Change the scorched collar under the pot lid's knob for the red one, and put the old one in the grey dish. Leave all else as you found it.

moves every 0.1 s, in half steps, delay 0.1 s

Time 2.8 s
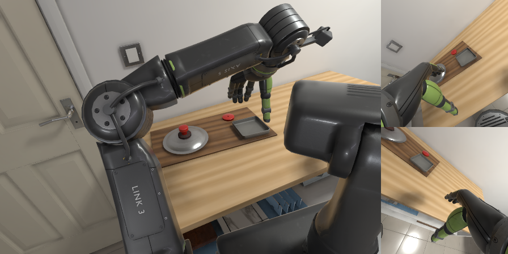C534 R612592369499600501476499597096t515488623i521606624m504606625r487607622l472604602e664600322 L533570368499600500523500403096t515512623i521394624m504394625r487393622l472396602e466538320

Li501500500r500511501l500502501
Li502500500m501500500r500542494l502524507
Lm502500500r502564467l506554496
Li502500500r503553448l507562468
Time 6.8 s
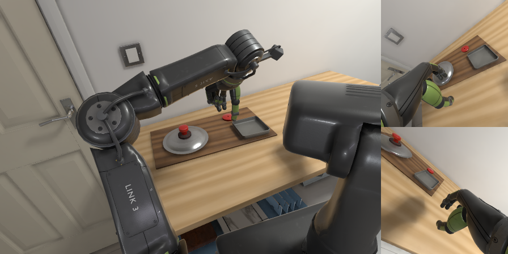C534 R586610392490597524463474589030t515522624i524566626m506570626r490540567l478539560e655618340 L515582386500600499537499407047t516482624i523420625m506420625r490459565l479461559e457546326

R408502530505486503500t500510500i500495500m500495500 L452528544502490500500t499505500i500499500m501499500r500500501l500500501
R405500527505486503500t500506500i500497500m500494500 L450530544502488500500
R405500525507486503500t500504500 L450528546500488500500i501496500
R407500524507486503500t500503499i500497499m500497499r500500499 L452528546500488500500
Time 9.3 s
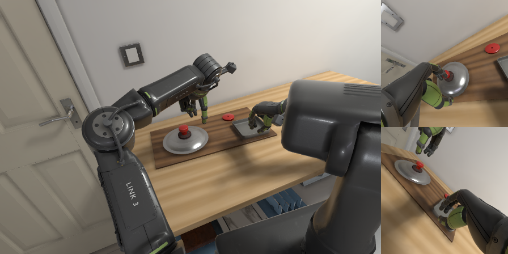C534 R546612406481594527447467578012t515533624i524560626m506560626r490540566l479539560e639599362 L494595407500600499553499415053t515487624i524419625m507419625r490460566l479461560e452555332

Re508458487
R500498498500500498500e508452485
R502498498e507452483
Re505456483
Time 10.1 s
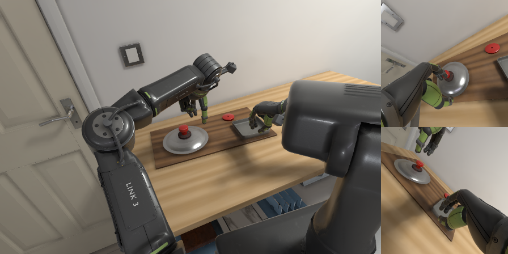C534 R546612406481595527446467578012t515533624i524560626m506560626r490540566l479539560e642581356 L494595407500600499553499415053t515487624i524419625m507419625r490460566l479461560e452555332

hold
R480500503502498502500 L491502505500498500500
R457502509504494501500 L482508513500496500500
R434504518504490501500 L475514520500496500500
R418506523505486503500 L469516525502494500500
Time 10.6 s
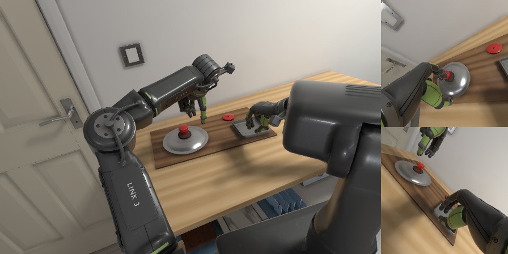C534 R542612407480594528445466576012t515533624i524560626m506560626r490540566l479539560e639581358 L493596409500600499554499416053t515487624i524419625m507419625r490460566l479461560e452556333

R410508522507484505500e438494542 L464518530502492500500
R408508522507484505500 L463520534502490500500
R407508524505486505500 L463522534502490500500
R407510526505488505500 L462522532500492500500
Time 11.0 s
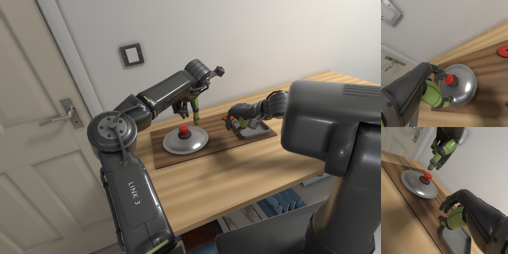C534 R520615413474592528437461567012t515533624i524560626m506560626r490540566l479539560e621580370 L485601417500600500560500420053t515487624i524419625m507419625r490460566l479461560e451561336

R413510524505490503500 L468518527500494500500
R422508520503490504500e433506524 L473512522502494502500
R442506515503492504500 L480508515502496502500
R463502510 L489504510
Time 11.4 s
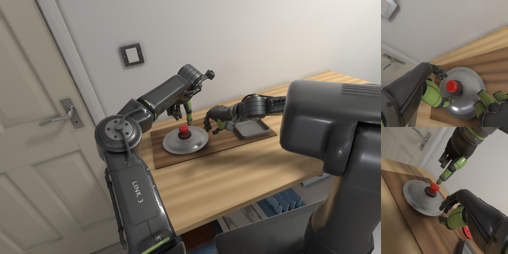C534 R501617419469591528433459562012t515533624i524560626m506560626r490540566l479539560e606582376 L478605423500600500563500423053t515487624i524419625m507419625r490460566l479461560e452564339

R482500503502498502500 L495502505500498500500
R494498499
hold
hold
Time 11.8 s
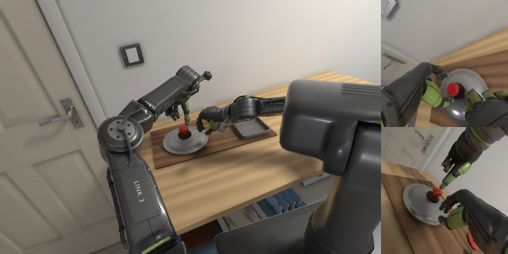C534 R498618420468591528432458560012t515533624i524560626m506560626r490540566l479539560e604583376 L477606425500600500564500423053t515487624i524419625m507419625r490460566l479461560e452564339

R500498498
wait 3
L502496498
R502496498 L501496496
hold
hold
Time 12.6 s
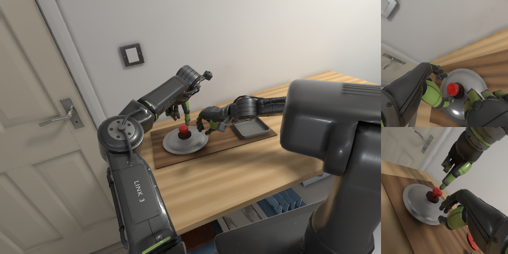C534 R498618420468591528432458560012t515533624i524560626m506560626r490540566l479539560e604583376 L477606425500600500564500423053t515487624i524419625m507419625r490460566l479461560e452564339

hold
R498508498 L500506498i500501500m500501500
R498518498500498500500 L500516498502498500500
R498522498 L500522498
R500520500 L500522498
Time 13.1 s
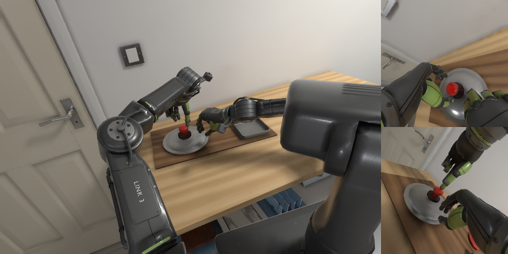C534 R498620420468591528432458560012t515533624i524560626m506560626r490540566l479539560e604585377 L477608425500600501565500424053t515487624i524420625m507419625r490460566l479461560e451565339

R500518498 L500522498
R500514498 L500522498
R500512498 L500518498
R500510498 L500512498
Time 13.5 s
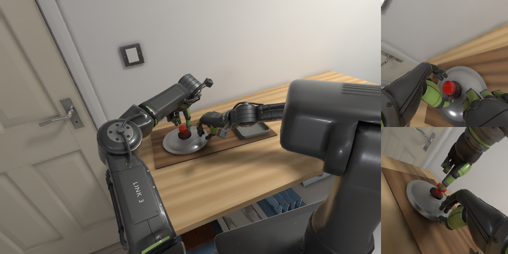C534 R498624420468591528432458560012t515533624i524560626m506560626r490540566l479539560e604587377 L477613425500600501565500424052t515487624i524420625m507420625r490460566l479461560e451567340

R500508498 L502506498
hold
hold
Rt500497501 Lt500495500i500505500m500504500
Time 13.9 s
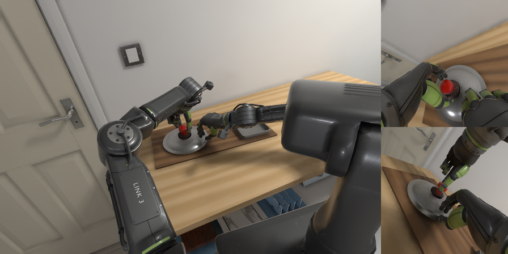C534 R498625420468591528432457560009t515535624i524560626m506560626r490540566l479539560e604588377 L477615424500600501565500424052t515487624i524420625m507420625r490460566l479461560e450567340

hold
Rt500496501 L498500498i500505500m500504501
Lt500496501i500506500m500504501
Rt501495502 Lt500496500i500505500m500505500
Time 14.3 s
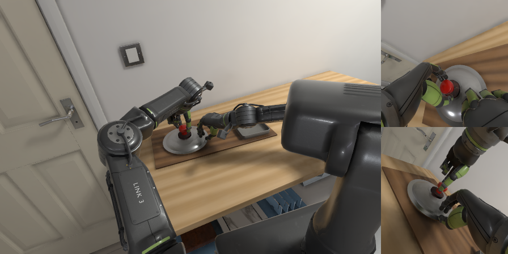C534 R498625420468591528432458560009t515535624i524560626m506560626r490540566l479539560e604588377 L477615425500600501565500424043t515483624i524425626m507424625r490460566l479461560e450567340

Lt500496500i500506500m500506500
Rt501494502 Lt500495500i500506500m500506500
Li500501500m500505500
Lt500499500i499502500m500501500
Rt501493501 Lt501491498i499506498m499504498r500500499l500500499
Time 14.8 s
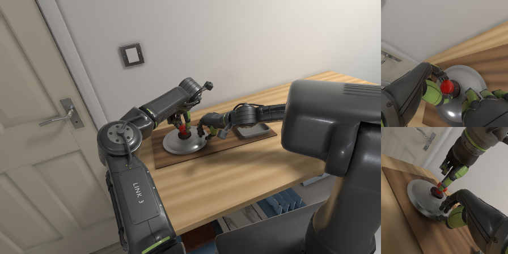C534 R498625420468591528432457560010t515535624i524560626m506560626r490540566l479539560e604587377 L477615425500600501565500424035t515479625i524430626m507430626r490460566l479461560e450568340

Lt501482495i499511497m499508496r500500497l500500497
Lt502477494i499513497m499511496l501500497
Lr500500497
Rt500493502 Lt502477494i498513497m500511497r500500497l501499498
Ll501500498
Rt500492502 Lr500500497l500500498
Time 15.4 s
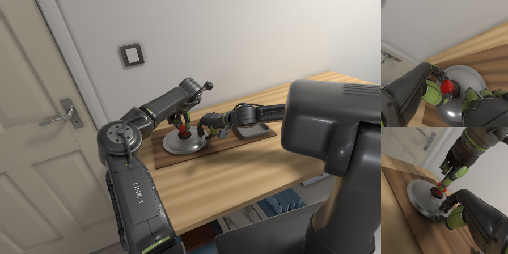C534 R498625420468590528432457560010t515535624i524560626m506560626r490540566l479539560e604587378 L477615425500600501565500424031t515478624i524431626m506431625r490460562l479460556e450568340

Lr500500497l500500498
R500508498 L500498498500498500500
R500512498 L500498498500488500500r500499497l500499498
R500514498t501491501 L500498498500476500500
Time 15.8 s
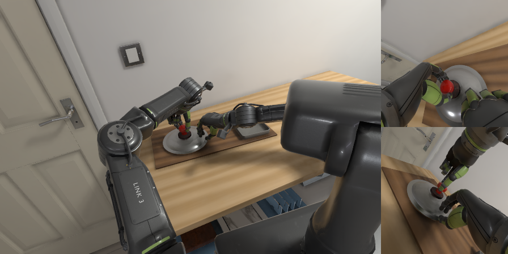C534 R498625420468590528432457560010t515534624i524560626m506560626r490540566l479539560e604587378 L477615425500600501566500425031t515478624i524431626m506431625r490460559l479460554e450567340

L500500498500460500500
L500500498500444500500r499499499l500499498
Rt501490502 L500500498498430500500
L500500498498424500500t502482496i498510498m500508497r500499499l500500499
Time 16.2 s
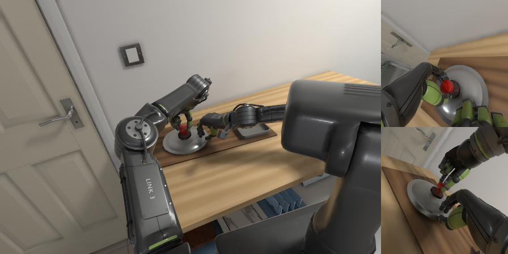C534 R498625420468590528432457560010t515535623i524560626m506560626r490540566l479539560e604588378 L477615424500600501588500452031t514478624i524432626m506431625r490459557l478459552e458568344

Rt501489503 L500500498500446500500t501494499i499503499m500503499r501500500l500500501
R500512498 L500502498500484500500t500501500i500499500m500499500e516520510
L500500498500532500500t500503500i500497500m500497500r500501501l500500501
Rt500488503 L500500498500570500500t500505500i500495500m500495500
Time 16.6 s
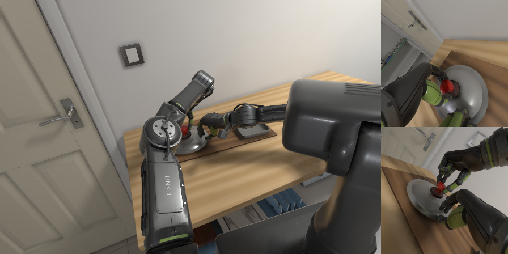C534 R498625420468590528432457559010t516535624i524560626m506560626r490540566l479539560e604588378 L477615424500600500598500478034t514479624i524430626m506430625r491458557l478459552e471573349

L498498498500590500500t500507500i500491500m500492500r499500503l501502503e395490463
L498496498500602498500t501505500i500493500r500501504l500501503
Rt500487502 L500496498502608498500t501501500i500497500m500497500l501502504
L500498498502610500500r500501506l501502503
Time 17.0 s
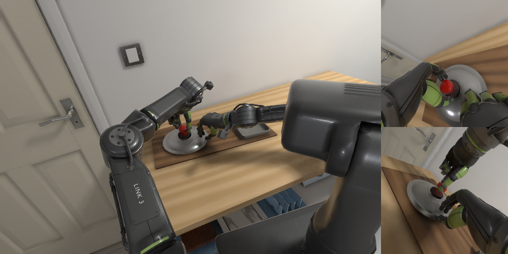C534 R498625420468590528432457559010t515535624i524560626m506560626r490540566l479539560e604588378 L477615424500600500552500414049t515485624i524422626m506422626r490460561l478460555e445572339

Rt500487502 L500498498502608500500t500493500i500506500m500505500r500500505l501501505
Rt500486502 L498496500502600500500m500505500
L498496500502584500500t500495500i500507500m500505500l500499502
L498496500502548498500t500496500i500507500m500506500r500500501
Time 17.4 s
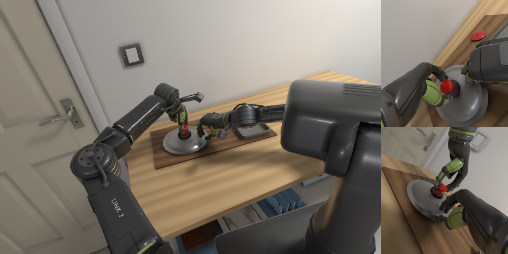C534 R498625420468590528432457559010t515534624i524560626m506560626r490540566l479539560e604588378 L477615424499600500487500401038t515479624i524427626m506426626r490460565l479461560e435577335

L500498500500516498500t500496500i500507500m500506500
Lt500501500i500502500m500506500
Rt500486503 L500498498500500500500t500496499i499505499m500502499
L500498498500490500500t501486497i499509498m500505498r500500498l500500498
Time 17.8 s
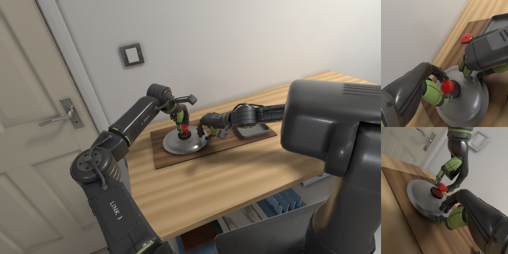C534 R498625420468590528432457559011t515534624i524560626m506560626r490540566l479539560e604588378 L477615425500600501473501404034t515479625i524430626m506430626r490460566l479461560e433581335

L500500498500456500500t502478494i498512496m499509496r500500497
L502500498500422500500t502480495i498512497l501500497
Rt501485502 L502500498498404500500i498512497m499510497r500500497
L500500498498396500500r500500497l501499497
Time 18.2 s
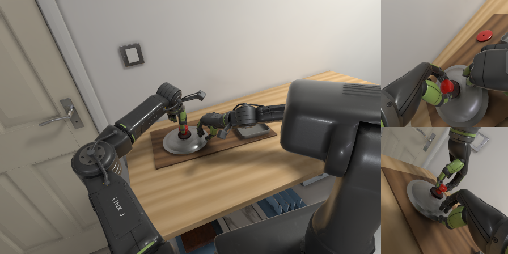C534 R497625420468590528432457559011t515534624i524560626m506560626r490540566l479539560e604588378 L477615424500600500514500401031t514477624i524431626m506430625r490460563l479461557e436576335

L500500498500392500500t503482496m500509497
L500500498500392500500r500500497l500500498
L500500498498400500500r500500497l500500498
L502500498498408500500
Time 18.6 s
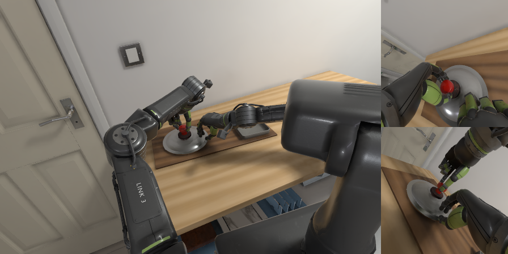C534 R498625420468590528432457559011t515534624i524560626m506560626r490540566l479539560e604588378 L477615424501600501586500449031t515478624i524431626m506431625r491460560l479460554e458571345

L502500498500426500500t501489498i499507499m500505499r500500499
Rt500484503 L502500498500458500500t500498500i500501500m500501500r500500501l500500501
L500500498498498500500t500502500i500498500m500498500
L500500498500544500500t500504500i500496500m500496500
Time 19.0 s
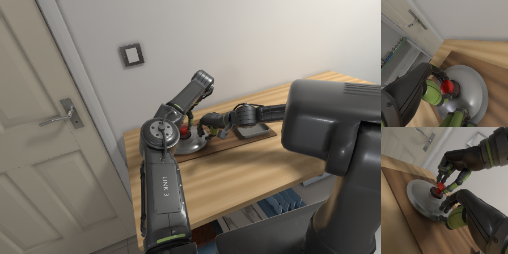C534 R498625420468590528432457559011t515534624i524560626m506560626r490540566l479539560e604588378 L477615424500600501598500481033t514478624i524430626m506430626r491460559l479460554e470574349

L500500498500578500500t500507500i500491500m500493500r500500502l500500501
L498500498500596500500i499492499m500493500l500500502e395498463
L500496500500604500500t501503500i499495499m500496500r500500502
L500496498502608500500t501500500i499500500r500500502
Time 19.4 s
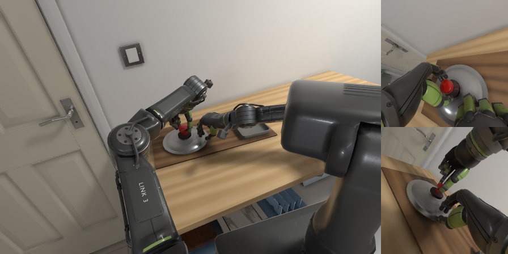C534 R498624420468590528432457559011t515534625i524560626m506560626r490540566l479539560e604588378 L477616424500600500571500429047t514485624i524422626m506423626r491460561l478460555e454572344

L500496498502610498500t501494500i500504500m500504500r499500505l500501504
Rt500484502 L498498498500606498500t500494500i500505500m500505500
L498498500502600500500i500506500m500505500
L498496500502574500500t500496500i500505500m500505500
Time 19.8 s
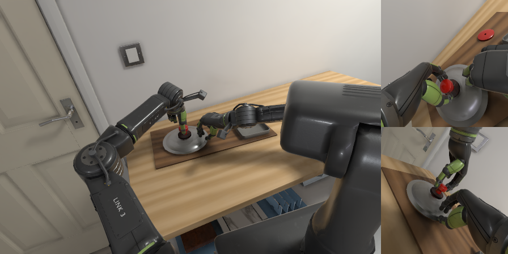C534 R497624420468590528432457559011t515534624i524560626m506560626r490540566l479539560e604588377 L477615424499600500488500401038t515479624i523426626m506427626r490460566l478461559e434580335

Rt500484502 L498496500502534498500t500496500i500505500m500505500
L502498500502510498500t500496500i500501500m500506500
Lt500498499i500503499m500502499
Rt500484502 Lt500491498i500505499m500504498r500499498l501499498
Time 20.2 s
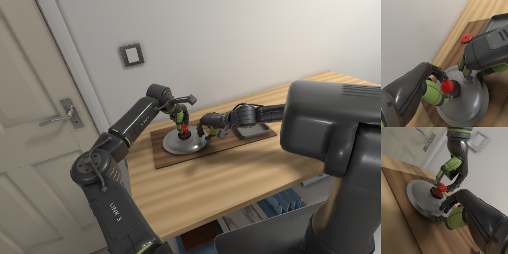C534 R497625420468590528432457559011t515533624i524560626m506560626r490540566l479539560e604588377 L477615424500600501473501404034t515478625i524428626m506430626r490460566l478461560e433582335

L502498498498478500500t501485496i499508498m500506497r500500497
L502498498498440500500l501499497
L502498500500412500500t502485497i499508498m500508497r500500497
L502498500500400500500t502484496i499509498m500509497r500500497l501500498
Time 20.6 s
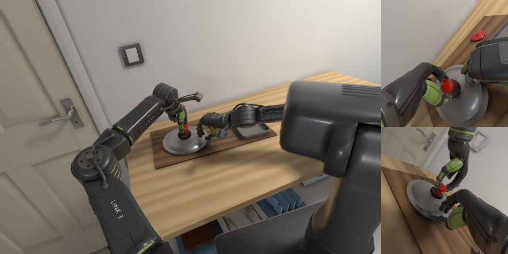C534 R497625420468590528432457559012t515533624i524560626m506560626r490540566l479539560e604588377 L477615424500600500502500400032t514476624i524429625m506430625r490460564l479460557e434579335

Rt501485502 L502498500500394500500l500500498
L500500500500392500500t503484496r500500497l500500498
L500500500500394500500l500500498
L500500500498402502500r500499497l500499498
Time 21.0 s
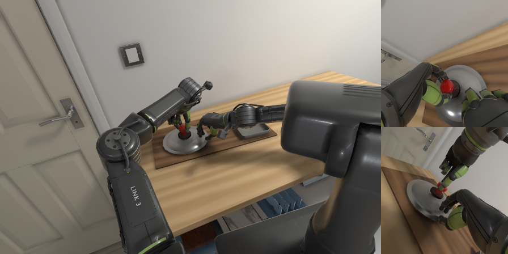C534 R497625420468590528432457559011t515534623i524560626m506560626r490540566l479539560e604588378 L477615424501600501573500431032t514477624i524430625m506430625r490460560l479460555e448573341

Rt501485503 L500500500498410502500t503484497i499507499m500507498
L502500500498436500500t501493499i500503499m500503499r500500499
L500500498500470500500t501500500i500499500m500499500r500501502l500501501
L500500498500516500500t501503500i500497500m500498500
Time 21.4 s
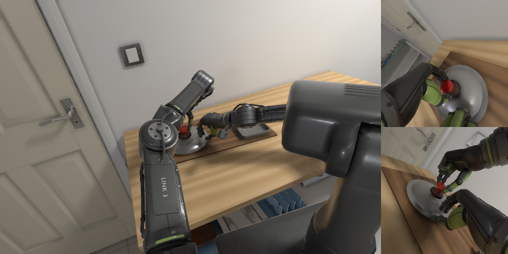C534 R498625420468590528432457559011t516534624i524560626m506560626r490540566l479539560e604588378 L477615424500600501598500481033t513478624i524430625m506429625r490460559l478459553e470575349

L500500498500560500500t501505500i500495500m500496500r500500501
Rt500485503 L498500498500584500500t501506500i500494500m500494500r500500502l500500502e400494469
L498498498500598500500m500494500r500499504l501501503
Rt500486503 L500498498500606498500t501502500m500497500
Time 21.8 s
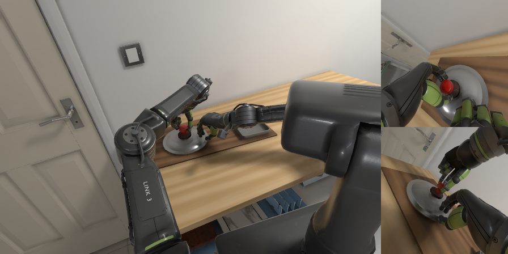C534 R498625420468590528432457559011t515534624i524560626m506560626r490540566l479539560e604588378 L477615424500600500579501439043t514483624i524424625m506425625r490460561l478460555e457573345

L500496498500610498500r500499503l501501503
L500498498500608500500t500494500i500505500m500505500r500500503l500500503
L500498500502602500500
L500498500502594500500m500505500
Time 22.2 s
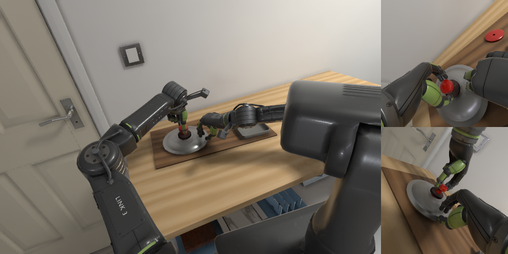C534 R498625420468590528432457559011t515534624i524560626m506560626r490540566l479539560e604588377 L477615424499600500509500400042t515481624i524425625m506425625r490460565l479461559e438577337

L498498500502560498500t500496500i500504500m500505500
L498498500500522498500i500504500m500505500
L500498500t500502500i500504500m500505500
Lt500498500i499501500m500501500
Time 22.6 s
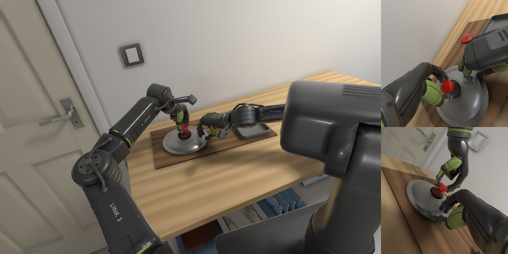C534 R498625420468590528432457559011t515534624i524560626m506560626r490540566l479539560e604588377 L477615424500600501473501404034t515479624i524429625m506430626r490460566l478461560e433583336

Lt500490498i499503499m500503498r500500498l501500498
Lt501483496i499506498m500506497r500500497
L500500498t501482496i499507498m500507497l501500497
Li499508498m500508497r500500497l501500497
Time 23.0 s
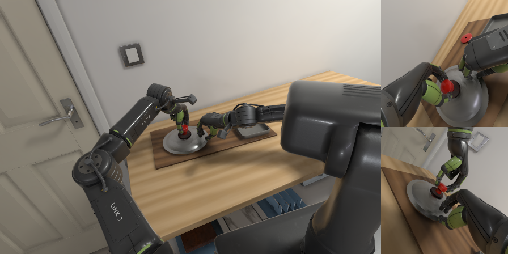C534 R498625420468590528432457559011t515534624i524560626m506560626r490540566l479539560e604588377 L477615424500600500473500404032t515477624i524430625m506430625r490460563l479461557e433583336

Lm500508498r500500497
Lr500500497l500500498
Lr500500497l500500498
hold
L500500498500482500500r500499497l500499498
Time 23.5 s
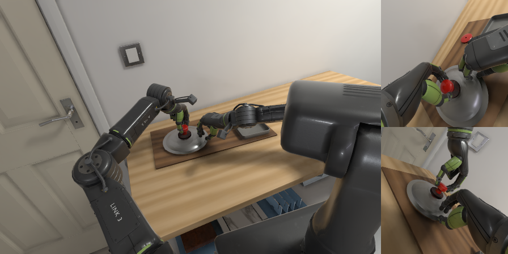C534 R498625420468590528432457559011t515534624i524560626m506560626r490540566l479539560e604588377 L477615424500600500473500404032t515477624i524430625m506430625r490460560l479461554e433583336

L500500498500446500500
L500500500500416500500
L502502500500400500500r499499498l500499499
L502502500500394500500
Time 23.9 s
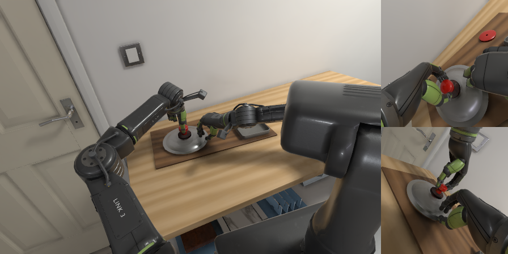C534 R498625420468590528432457559011t515534624i524560626m506560626r490540566l479539560e604588377 L477615424500600500519500402032t515477624i524430625m506430625r490459558l479460553e436578336

L500502500500392500500
Rt500485502 L500502500498392500500r500499499l500499499
L500502500498400500500
L500502500500410500500i499507499
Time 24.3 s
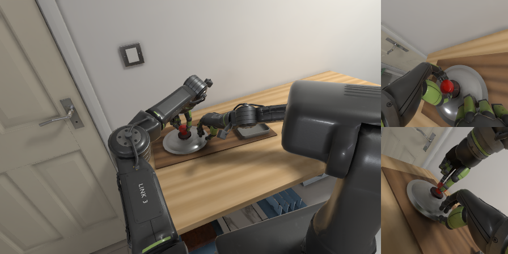C534 R498625420468590528432457559011t515534624i524560626m506560626r490540566l479539560e604588378 L477615424500600500584500445032t514477624i524430625m506430625r490458556l478459551e453574344

L500502498500434500500t501492499i500503500m500504499
L500502498500466500500t501500500i500499500m500499500r500501500l500501501
L500504498500512498500t501502500i500497500m500498500
L500502498498556498500t501504500i500495500m500496500
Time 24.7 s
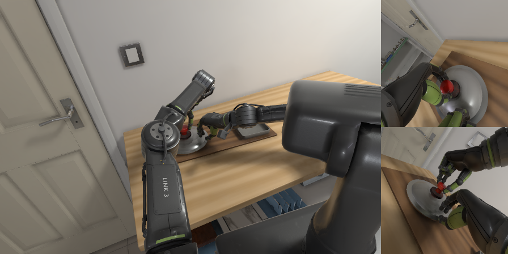C534 R498625420468590528432457559011t515534624i524560626m506560626r490540566l479539560e604588378 L477615425499600501598501481034t514478624i524429625m506429625r490458556l478459551e470576350

L498500498498584500500t501506500i500494500m500494500r500501502l500500502
L500498498500598500500t500506500m500494500r500501506
L500496498502606498500t500503500m500497500l501501505
L500496498500610498500l501501503
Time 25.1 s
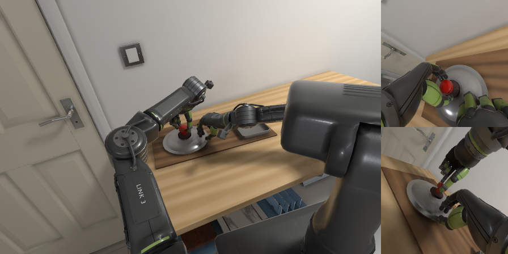C534 R498625420468590528432457559011t515534624i524560626m506560626r490540566l479539560e604588378 L477616424499600500566501425046t515484624i524423625m506423625r490460560l478459553e452573343

L500498498500608498500t500494500i500505500m500505500r500500505l501502506
L500496498502604498500
L500496500502596498500m500505500
L498496500502564500500t500496500i500504500m500505500
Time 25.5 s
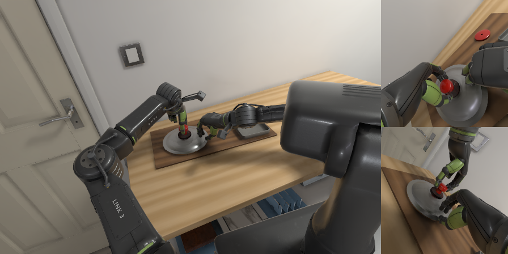C534 R497625420468590528432457559011t515534624i524560626m506560626r490540566l479539560e604588378 L477615424500600500485500401037t515479624i524427625m506427625r490460566l479461560e434581336

L498498500502526500500t500496500i500504500m500505500
Lt501500500i499500500m500505500
Lt500496499i499502500m500502499l500499499
Rt500486503 L502498498500496498500t501489498i499505499m500504498r500500497l501500498
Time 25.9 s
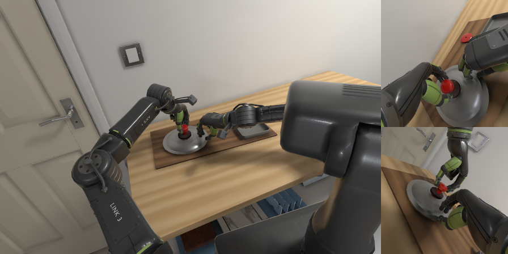C534 R497625420468590528432457559011t515534624i524560626m506560626r490540566l479539560e604588377 L477615424500600501473501404035t515479625i524428625m506430626r490460566l479461560e433583336

L502500498500468498500t500487498m500505498l501500497
L502498500500430500500t501489498r500500497l501500497
Rt501486502 L502498500498408500500t501488498i499507499m500507498r500500497
Rt501486502 L502500500500398500500m500508498r500500497l501500497
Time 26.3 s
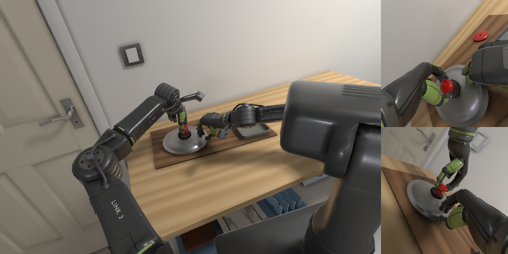C534 R497624420468590528432457559011t515534624i524560626m506560626r490540566l479539560e604588377 L477615424500600500508500400033t514477624i524429625m506429625r490460563l479461557e435580336

L500500500500392500500t502486497i499508499r500500497l500500498
L500500500500392500500t503483496i499508498m499509497r500500497l500500498
L500500500498396500500r500499497l500500498
L500500500498404500500l500499498
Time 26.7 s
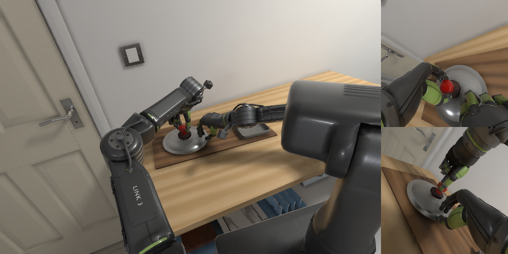C534 R498625420468590528432457559011t515534624i524560626m506560626r490540566l479539560e604588378 L477615424501600501577500436032t514477624i524430625m506430625r490460559l479461554e450574342

L500502498498416502500t502487497i499505499m500506498
L500500498498446502500t501495500i500502500m500502500r500500501l500500501
L500500498500482500500t500501500i500499500m500499500
L500500498500530500500t500503500i500497500m500497500r500501501
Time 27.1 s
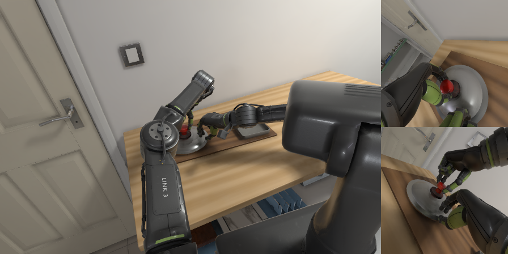C534 R498625420468590528432457559011t516534624i524560626m506560626r490540566l479539560e604588378 L477615424500600500598500481033t513478625i524430625m506430626r490460558l479460553e469576349

L500500498500570500500t501505500i500495500m500495500
L498500498500590500500t501506500i500493500m500493500r500500502l500500502
L498498498500602498500t501504500i500495500r500500504l500500504
L500496498500608498500i500498500m500498500
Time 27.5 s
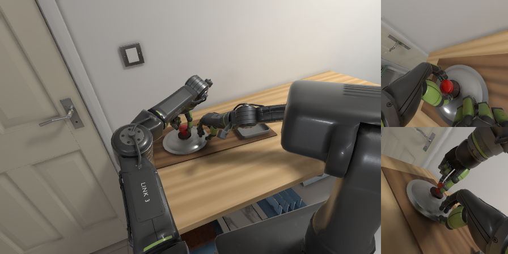C534 R498625420468590528432457559011t515534624i524560626m506560626r490540566l479539560e604588377 L477616424500600500575500434045t514483625i524424625m506424625r491460560l478461555e455573345

Rt500485502 L500496498502610500500l500500504
L500496498502606500500t500493500i500505500m500505500r500500504
L500496500500600500500t500494500i500505500m500505500
L500498500502586500500i500505500m500505500
